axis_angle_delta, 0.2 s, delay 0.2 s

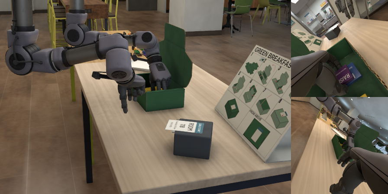R 325 -132 905, 2 17 -98, 8 98 18, 62, tips 15 8 125, 24 85 126, 5 85 126, -11 40 66, -27 37 59. L 378 160 832, 0 0 -100, -57 82 0, 47, tips 15 -15 125, 23 -77 126, 5 -77 125, -12 -43 56, -28 -40 51. Base. Camera 581 -1209 1345, -17 92 -35, 98 19 1

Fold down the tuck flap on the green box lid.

right gripper: 6.2; thumb: 0.1 0.0 0.0; index: 0.0 0.0 0.0; middle: 0.0 0.0 0.0; ring: 0.0 0.0 0.0; little: 0.0 0.0 0.0
left position: 0.0 0.0 0.0; gripper: 6.0; thumb: 0.0 0.6 0.0; index: 0.1 -0.7 0.0; middle: 0.0 -0.8 0.0; ring: 0.0 0.3 0.9; little: 0.0 0.2 0.7
base: 0.0 0.0 0.0
